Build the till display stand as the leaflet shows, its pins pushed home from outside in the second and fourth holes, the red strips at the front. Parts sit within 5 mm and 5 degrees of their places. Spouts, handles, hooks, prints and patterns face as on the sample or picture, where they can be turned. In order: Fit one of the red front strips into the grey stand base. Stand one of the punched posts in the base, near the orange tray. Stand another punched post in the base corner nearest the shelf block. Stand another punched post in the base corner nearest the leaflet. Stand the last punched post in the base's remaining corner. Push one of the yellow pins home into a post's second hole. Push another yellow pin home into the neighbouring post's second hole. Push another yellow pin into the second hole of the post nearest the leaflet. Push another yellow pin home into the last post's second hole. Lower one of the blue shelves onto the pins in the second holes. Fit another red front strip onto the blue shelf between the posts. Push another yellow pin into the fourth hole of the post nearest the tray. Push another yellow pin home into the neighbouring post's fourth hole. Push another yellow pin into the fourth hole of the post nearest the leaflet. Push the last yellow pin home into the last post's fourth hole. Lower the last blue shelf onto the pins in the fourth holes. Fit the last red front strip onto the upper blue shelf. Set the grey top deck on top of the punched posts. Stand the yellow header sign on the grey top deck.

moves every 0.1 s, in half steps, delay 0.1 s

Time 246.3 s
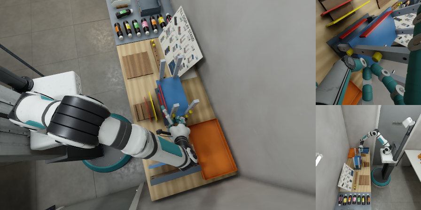C571 R530690293497568574593474527010t500487646i611464631m509510646r491509647l389464631e461576268

Rm500501500
Rm499500500
R499494498t500498500m500502500r499502500
R500478491500496496500t500495500m502505500r498505500
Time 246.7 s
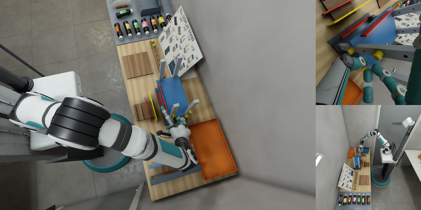C571 R530690293497568574593474527012t500486647i613463629m509511646r491511647l387463629e461576268

R504454482498490488500t500492500m504507500r496506500
R512426480495482482500t500494500r497505500
R518402483494476476500
R523392497493474474500
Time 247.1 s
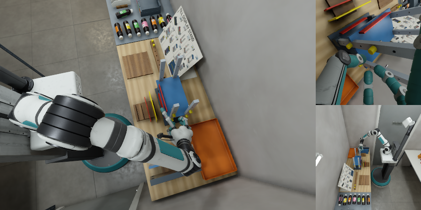C571 R532680289498569572588468534024t500479647i613463629m512516646r488516646l387463629e458572268

R525392514491474475500
R524396532489474476500
R521402548490472473500
R518414567491472475500
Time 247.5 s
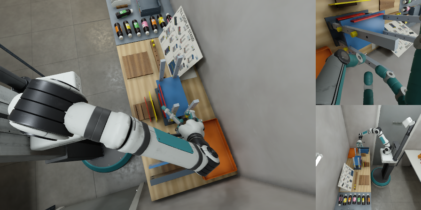C571 R537658291497574567572455553027t500478647i613463629m513518646r488517646l387463629e451564273

R512428582490470478500
R508444596492468481500
R506456604493468483500
R504466609494470485500
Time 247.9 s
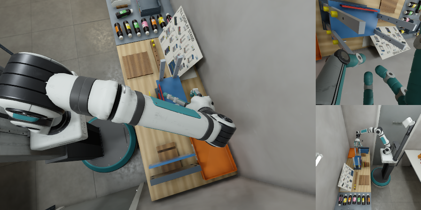C571 R541642308496579561550449570027t500478647i613463629m513518647r488517646l387463629e448559282

R502472610494470485500
R501480611495470487500
R499486612495470487500
R496494611496470488500
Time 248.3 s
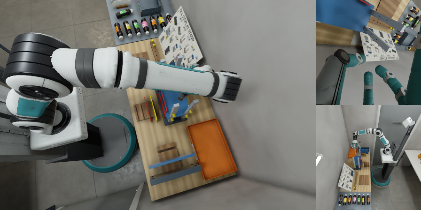C571 R542636332491583555527449582027t500478647i613463629m513518647r488517646l387463629e448560292

R495498609496470488500
R493506610496472488500
R491512609496474488500
R485518608496474488500
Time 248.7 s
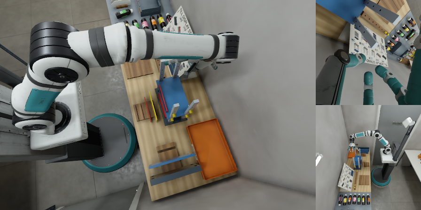C571 R541637360486586548500451587027t500478647i613463629m513518647r488517646l387463629e453565305

R483522607497474486500
R478530603497474486500
R472538599497474486500
R468548592499474485500
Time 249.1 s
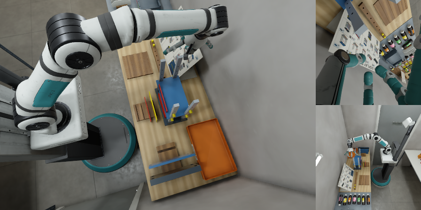C571 R538642381486589543481455587027t500478647i613463629m513518647r488517646l387463629e454570314

R465554587499476485500
R464560581499476485500
R462566577499476482500
R460572574499478482500
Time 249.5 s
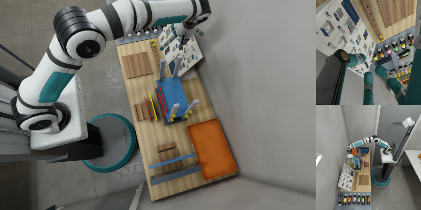C571 R531654401488591539460460582027t500478647i613463629m513518647r488517646l387463629e453574324

R457576568500478484500
R459578563502478483500
R459582558501478481500
R457582555501478481500
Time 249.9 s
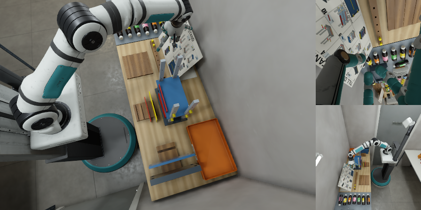C571 R523671417493593537441466574027t500478647i613463629m513518647r488517646l387463629e451579333

R455584556503480480500
R456584553503480480500
R455586551500480479500
R457586550500480479500
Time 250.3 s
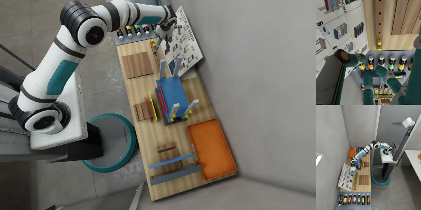C571 R514690429500593537426475562027t500478647i613463629m513518647r488517646l387463629e449585342

R458586552500480479500
R460588553500482479500
R462588552501482481500
R467588549501482481500
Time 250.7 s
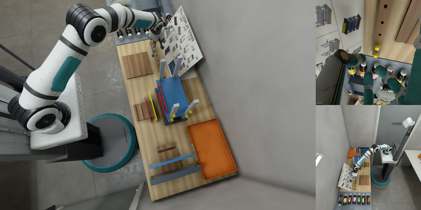C571 R504713443509592537414489549027t500478647i613463629m513518647r488517646l387463629e445599354

R474584545500484484500
R482568535500488487500
R492548523502494490500
R497522511502498495500
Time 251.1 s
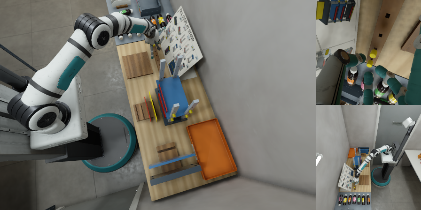C571 R500728451515591538408498540027t500478647i613463629m513518647r488517646l387463629e443610359

hold
hold
hold
hold
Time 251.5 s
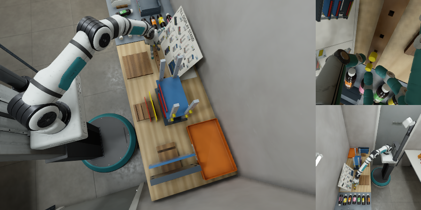C571 R499732453516591539408500539027t500478647i613463629m513518647r488517646l387463629e443614360

hold
R500496496
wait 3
R498504496
R498512496
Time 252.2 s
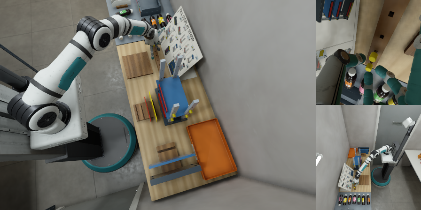C571 R500732453516591539408500539027t500478647i613463629m513518647r488517646l387463629e443614360

R498524496500498500500
R498528496t500502500m499499500r501499500
R498526496t500505500m497496500r503496500
R499514498t500505500
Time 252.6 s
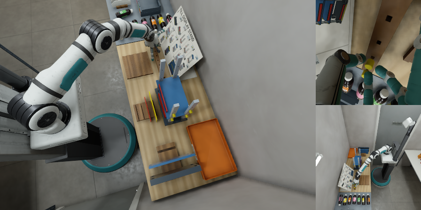C571 R500738453516591539408500538024t500480647i613463629m512517647r488516647l387463629e444619361

Rt500505500m497496500r503496500
Rt500505500m497496500r503496500
Rt500505500m497496500r503496500
Rt500501500m497495500r503495500
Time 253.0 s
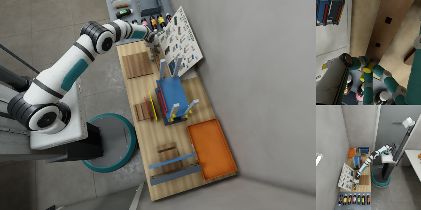C571 R500739453516591539408500538015t500486647i613463629m509513647r491512647l387463629e444620361

R498494496t500506497i499500501m497495497r503495497l501500501
R498490496t500517489i495502504m491488490r509488490l505501504
R499472498t500526481i494502505m487482484r514482484l506502505
R498456496t500527479i494502505m486481483r514481483l506502505
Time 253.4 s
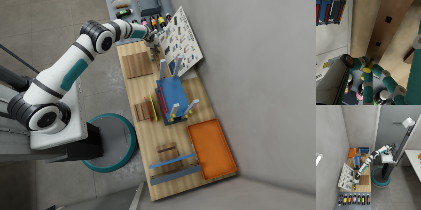C571 R500738453516591539408500538011t500487647i610464632m508511646r492510646l390464632e444619361

R498456496t500526480i494502505m486481484l506502505
R498470496t500525481i494502505l506502505
R499484498t500525482i494502504l506502504
Ri494502504l506502504
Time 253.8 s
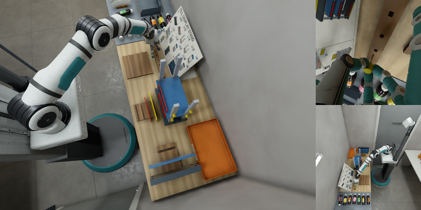C571 R499730453516591539408500538010t500488645i603467637m508511646r493511646l397466637e443612360

Ri494502504l506502504
Ri493502504l507502504
R499494494i493502504l507502504
R505482475490496498500
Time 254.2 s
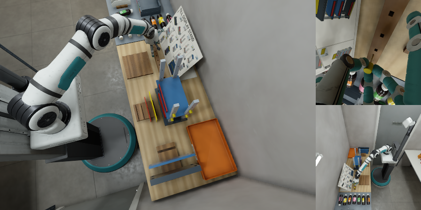C571 R499730453516591539408500538010t500488646i595469642m508511646r493511646l405469642e443612360

R514468449477490494500i495502502l504502502
R518464420461488491500
R520470398452488487500
R525470389449488485500
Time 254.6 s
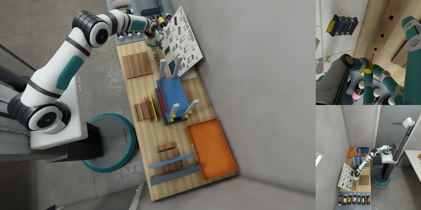C571 R503725439518596521405511530010t500488646i589471645m508511646r493511646l409471645e443606358

R529464389447490481500
R534454393447494478500
R535446400450496475500
R538438407451496472500
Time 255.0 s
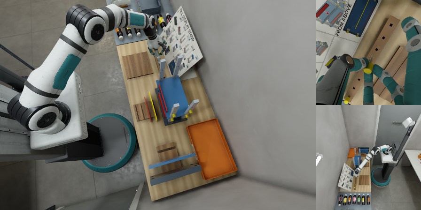C571 R510716416532594486407534516010t500488646i589471645m508511646r493511646l410471645e442599356

R540430415452496466500
R537422426455498463500
R532414433456500460500
R528420430457500462500
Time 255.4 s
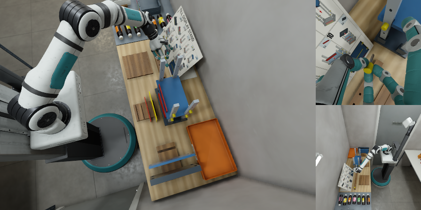C571 R519701398553574459418558499010t500488646i589471645m508511646r493511646l410471645e440594355

R526432427460500467500
R523454433469502476500
R518474445480502484500
R507488467488502491500
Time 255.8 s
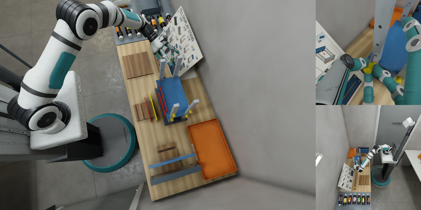C571 R525688383566549443432571482010t500488646i589471645m508511646r493511646l410471645e439592354

hold
hold
R499500498
hold
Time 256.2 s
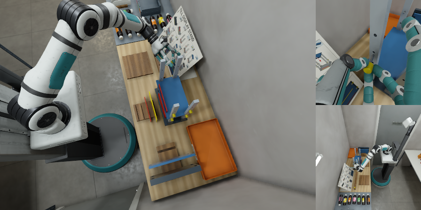C571 R526687381567545441434572480010t500488646i589471645m508511646r493511646l410471645e440592354

R500498496
R501496493498500501500
R502498490
R502498487
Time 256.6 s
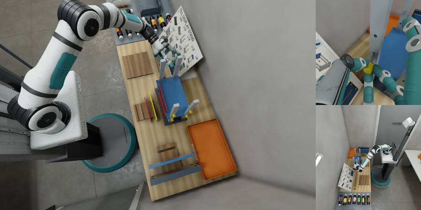C571 R527687380567545440434572480010t500488646i589471645m508511646r493511646l410471645e440592354

R503498485
R506498486
R507502492t500524482m487480483r513480483l501500500
R509504495
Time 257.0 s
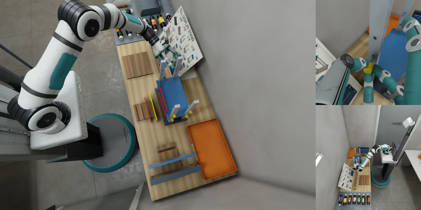C571 R528687378567545440434572480010t500488646i589471645m508511646r493510646l410471645e441592353

R510506497
R512508496
R513510495
R512510493
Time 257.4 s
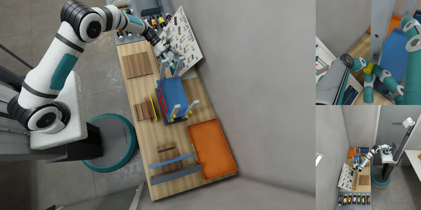C571 R530688379567544440434572479010t500487645i589471645m508510645r493510646l411471645e442593353

R510508490m486481485r512480484
R509506486
Rm487481486
hold
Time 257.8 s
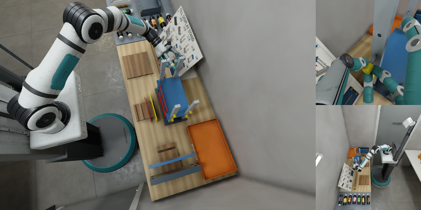C571 R531689378567544440434572479010t500487645i589471645m507511645r492510646l411471645e443595354

hold
R506502486501500502500
R506502481
R506502474502502504500t500525482m489481487r514481483
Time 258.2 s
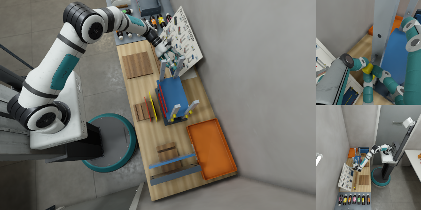C571 R531689378566544440433572480010t500487645i589471645m507511644r492510646l411471645e443595353

R506500469502504504500
R506500469502504504500
R505500472t500519487m492485491r511485488
R503500480501502502500t500507496m497495497r504495496
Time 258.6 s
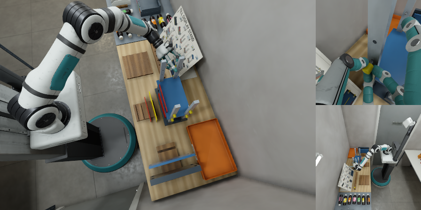C571 R532689374564546439432571482010t500487645i589471645m507511645r492510646l411471645e444593352

R502502490t500499500m499500500r499500500
R500502500503500501500m501501500r500501500
R498500508t500500499r500501500
R494496519503498501500m501501500
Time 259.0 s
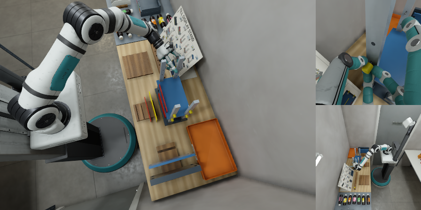C571 R533689374564547439431570483013t500484646i589471645m507512645r491511646l411471645e444593351

R491494530505496502500t500499499i502499499m501501500r499501499l498499499
R491494530505496502500m501501500
R494494523504496500500t500499500r499501500
R498496513m500499499
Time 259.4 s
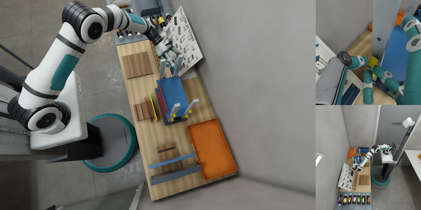C571 R531689381565550442431570483017t500484645i591471644m509514645r490512646l409470644e443593353

Ri506498497m501500500r499502501l494498497
Rt500499501i514496492m501500501l486496492
Ri521493486m502501502r501500501l479493486
Rt500503501m499498501r503497500
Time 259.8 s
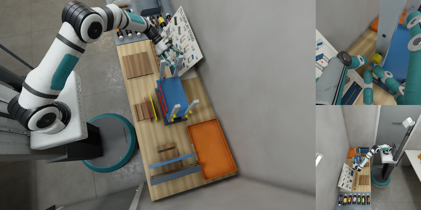C571 R531689381565550443431571483018t500483646i600468639m510514646r490513646l400468639e442594353

R498498496m498497501r503496500
Rt500505500m497496500r503496500
Rt500505500m497496500r503496500
Rt500505500m497495500r503496500
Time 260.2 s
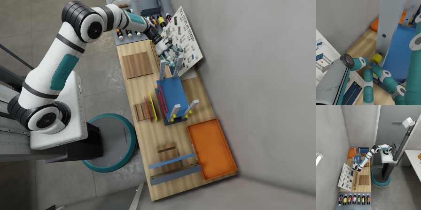C571 R531689381565550443431571483010t500487647i611464631m508512647r493510647l388463629e442593353

Rt500505500m497495500r504495500
Rt500505500m496495499r505494502
Rt500505500m494494501
Rt500507496i501500499m494493495r507493494l501501501
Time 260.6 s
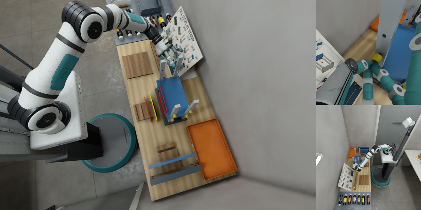C571 R531689381565550443431571483001t500493647i611464631m507507648r494506651l387463629e442593353

R499498494t500517489i498501501m488485488r515482488l505502505
R501498488t500520486i494502505m486483486r516481486l506502505
R501498481t500513493i491503507m489489493r512487492l506502505
R503498476t500505497i490503507m493495497r508494495l506502505
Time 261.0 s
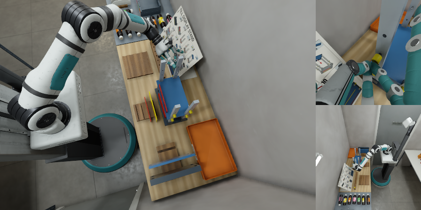C571 R531689380565550443431571483000t500495646i603467638m505504648r494504650l393466634e443593352

R505498472t500502498i497501502m496498498r506497497l506502505
R507498467i504499497l506502504
R506500465t500503498i509497494r507496497l502500501
R505500472t500503498i509497493m499498499
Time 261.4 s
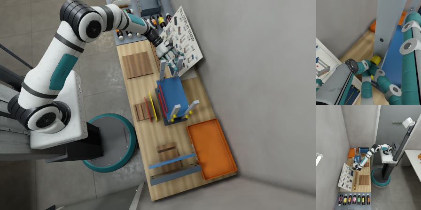C571 R532689377566550444431571483000t500493647i597469642m502505647r491504651l399468639e443591351

R505500479498502501500t500503498i505498496m502499500r507495497l499500499
R503502496t500500498i504499497m505501501r505497497l497499498
R498500513t500496499i511497491m508505501r502502497l492498494
R493500517t500493500i510497492m509507501r499507497l490497491
